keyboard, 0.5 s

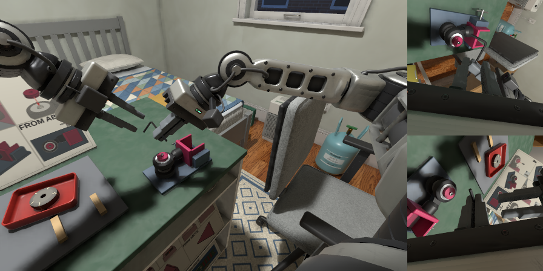R -97 242 327, -74 66 -10, -59 -72 -38, 3. L -149 208 331, 59 74 32, 50 -65 58, 22. Base. Camera 1217, 0 60 80, 100 0 0

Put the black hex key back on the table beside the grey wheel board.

R> x3 L> d13 f8 w9 i9 e6 j4
